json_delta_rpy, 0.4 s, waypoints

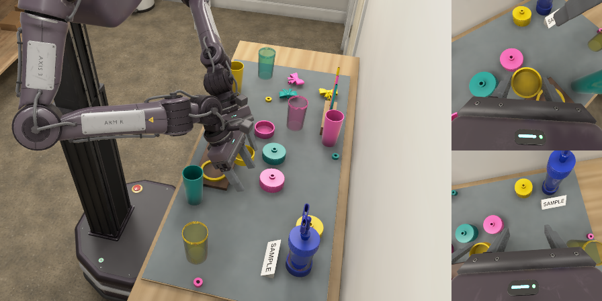R 478 -235 962, 51 -9 -86, -12 -99 3, 75. L 444 -90 897, 46 -44 -77, -70 -72 0, 63. Base. Camera 614 -995 1823, -17 69 -71, 97 24 1

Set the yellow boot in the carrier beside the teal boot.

{"right": {"position": {"x": 31.1, "y": -66.4, "z": 3.8}, "rotation": {"roll": 1.1, "pitch": -3.9, "yaw": -7.6}}, "left": {"position": {"x": -68.9, "y": -22.9, "z": -16.4}, "rotation": {"roll": -0.3, "pitch": 0.0, "yaw": -4.3}, "grip": 0.48}, "base": {"forward": 0.0, "left": -0.1, "turn_left": 0.0}}
